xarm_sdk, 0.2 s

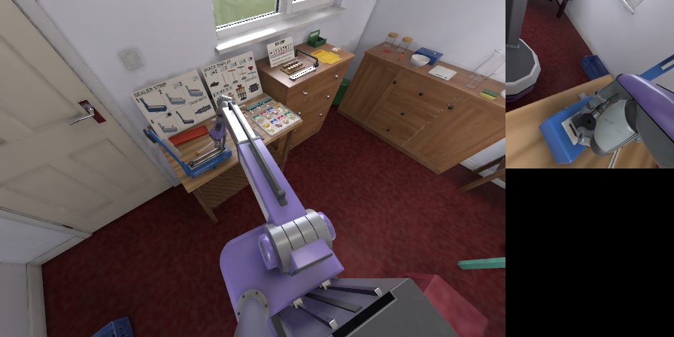R 676 24 94, 0 0 -100, -64 76 0, 19, tips 15 31 121, 24 64 122, 6 66 123, -8 28 64, -17 31 56. Base. Camera 20 141 831, 49 -23 -84, -43 -90 0
arm.set_servo_cartesian([675.8, 23.6, 93.7, 179.9, 0.2, -139.9])
arm.set_gripper_position(174)
arm.move_thumb(15.0, 31.2, 121.5)
arm.move_index(23.6, 64.2, 122.4)
arm.move_middle(6.3, 66.5, 122.6)
arm.move_ring(-7.7, 28.2, 64.4)
arm.move_little(-16.9, 31.2, 56.4)
base.move(0.0, 0.0, 0.0)

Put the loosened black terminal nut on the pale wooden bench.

arm.set_servo_cartesian([676.2, 24.1, 93.5, 179.8, 0.1, -139.9])
arm.set_gripper_position(45)
arm.move_thumb(14.9, 38.3, 119.5)
arm.move_index(22.6, 62.2, 122.4)
arm.move_middle(6.3, 61.5, 120.6)
arm.move_ring(-7.8, 28.0, 63.8)
arm.move_little(-16.2, 30.8, 57.7)
base.move(-0.1, -0.1, 0.0)
